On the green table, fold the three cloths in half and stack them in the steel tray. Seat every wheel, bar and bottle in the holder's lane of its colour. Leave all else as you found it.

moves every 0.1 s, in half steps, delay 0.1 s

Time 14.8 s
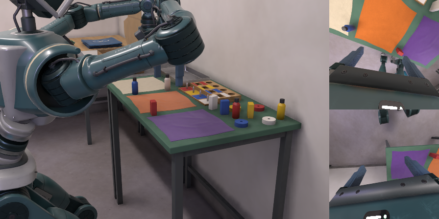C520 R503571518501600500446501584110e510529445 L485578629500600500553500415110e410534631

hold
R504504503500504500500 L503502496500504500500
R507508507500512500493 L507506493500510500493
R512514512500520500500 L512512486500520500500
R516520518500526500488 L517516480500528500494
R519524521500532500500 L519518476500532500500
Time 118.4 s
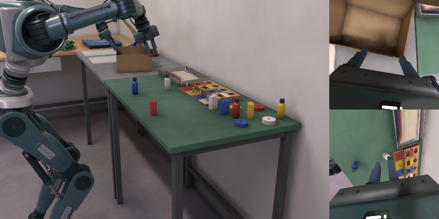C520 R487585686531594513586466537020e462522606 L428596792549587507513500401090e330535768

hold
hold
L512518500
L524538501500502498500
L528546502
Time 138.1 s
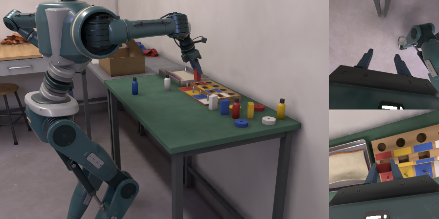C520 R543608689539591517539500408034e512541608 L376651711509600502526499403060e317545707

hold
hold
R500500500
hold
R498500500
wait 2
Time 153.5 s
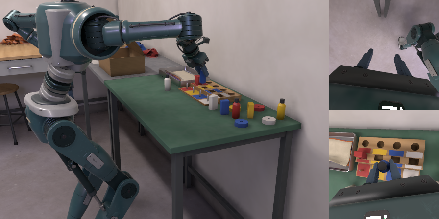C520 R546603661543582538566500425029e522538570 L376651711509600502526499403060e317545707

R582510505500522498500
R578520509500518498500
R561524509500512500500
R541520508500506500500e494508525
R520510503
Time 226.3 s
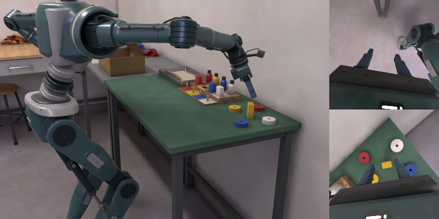C520 R586605590542591496491500400056e515538537 L376651711509600502526499403060e317545708

R501534494
R501544494500498498500
R500544498500498498497e501508504
R498542498
R500534500
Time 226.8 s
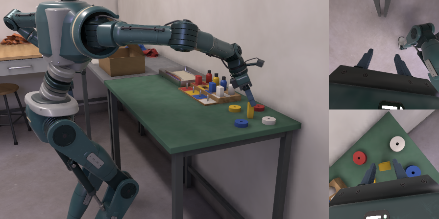C520 R586615589543590497492500400048e516541538 L376651711509600502526499403060e317544708

R500526500
R500516500
hold
hold
R500500502
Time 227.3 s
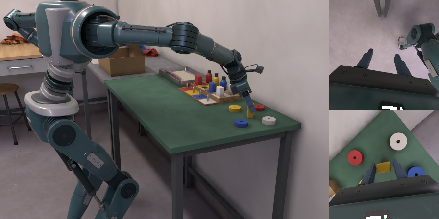C520 R586620589543590497492500400048e516543539 L376651711509600502526499403060e317544708

hold
R500500500500500500495
hold
R500500500500500500495
hold
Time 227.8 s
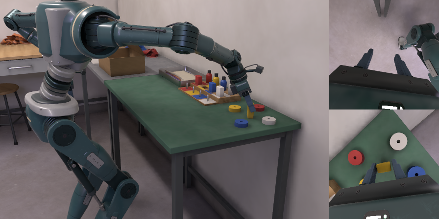C520 R586620589543590497492500400039e516543539 L376651711509600502526499403060e317544708

R500500500500500500495
hold
R500500500500500500495
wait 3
R500482500
R500460500
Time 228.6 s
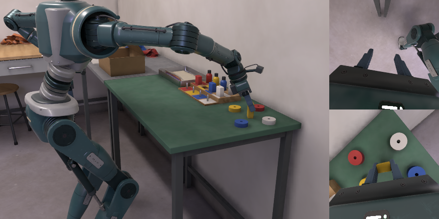C520 R586620589543590496492500400034e516543539 L376651711509600502526499403060e317544708

R497436506
R494426513500498500500
R481440538500490500500
R469462562500482502500e504482513
R463476578500478502500e509484523
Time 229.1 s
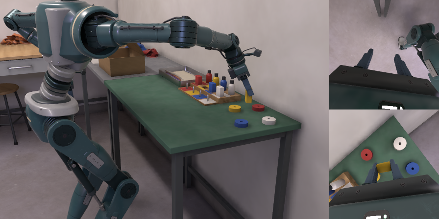C520 R583604594543590499497500400034e515538537 L376651711509600502526499403060e317544708

R460482581500478500500e510488528
R456484581500478500500e510488530
R459484579502478500500
R461484579502478500500
R460488581500480502500
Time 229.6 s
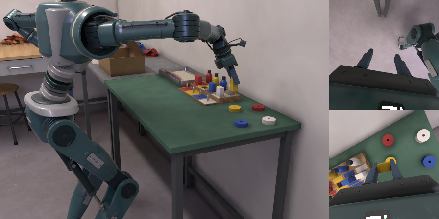C520 R572599616542591508518500402034e518535545 L376651711509600502526499403060e317545708

R462492582500484502500
R464496582500490500500
R468496584502492500500e511492566
R468498586502492500500
R468498584500494500500
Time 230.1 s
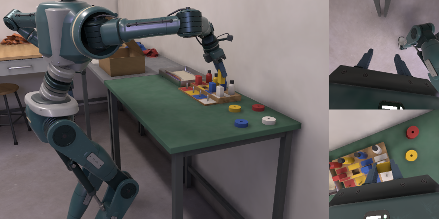C520 R563598638540591513530501404034e521533559 L376651711509600502526499403060e317545708

R468500582500494500500
R470500583500492500500
R468500582500492500500
R468498582500494500500
R469504578502494498500
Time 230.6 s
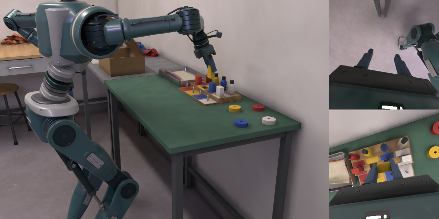C520 R554597661539591515536500407034e521534579 L376651711509600502526499403060e317545708

R477530563502494498500e488512557
R488554543
R497558522
R501546506
R502524500
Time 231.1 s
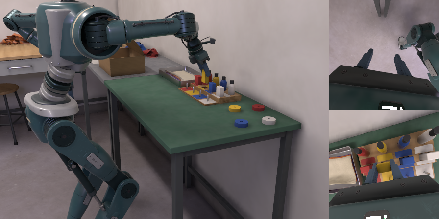C520 R550608674539591517538501408034e519539593 L376651711509600501526499403060e317545707

R500508498
hold
hold
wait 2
R502498500
hold
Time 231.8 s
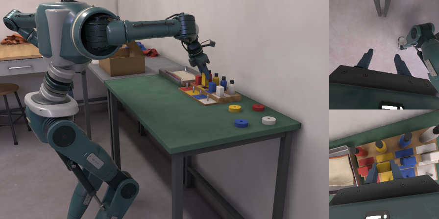C520 R550610673539591517538501408034e518541593 L376651711509600502526499403060e317545707

R500498500
hold
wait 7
R498506500
R498512500
R498512500
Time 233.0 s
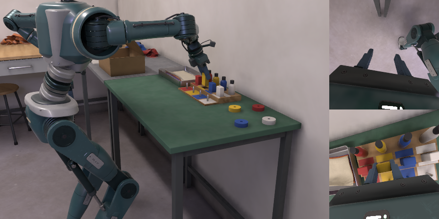C520 R550611673539591517538501408034e518541593 L376651711509600502526499403060e317545707

R500508500
R500506500
R500508500
R500506500
R500504500
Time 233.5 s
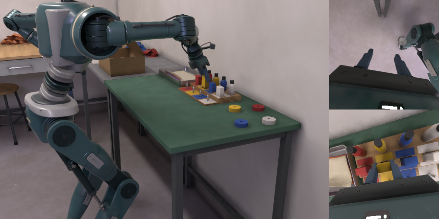C520 R550613673539591517538501408034e518542594 L376651711509600502526499403060e317545707

hold
hold
hold
R498508500
R498514500
R500516500
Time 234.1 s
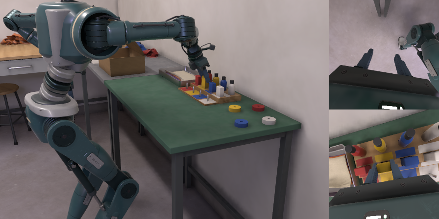C520 R550615673539591517538501408034e518543594 L376651711509600502526499403060e317545707

R500514502
R500512500
R500510500
hold
R500504500
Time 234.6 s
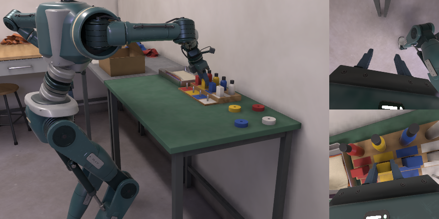C520 R550618673539590517538501408034e518545594 L376651711509600502526499403060e317545707

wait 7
R500502500500500502512
hold
hold
hold
hold
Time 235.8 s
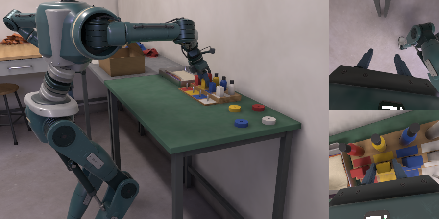C520 R550618673539591517538501408046e518545595 L376651711509600502526499403060e317545708

R496482497
R493462495
R489440490
R489434480500500500503
R504450456
